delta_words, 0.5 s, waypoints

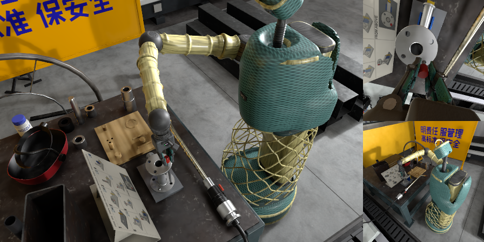R -126 1001 778, 2 100 -1, 87 -1 49, 22. Base. Camera 1226, -4 71 71, 100 6 0

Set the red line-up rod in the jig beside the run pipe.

R right 1 down 5 close 22
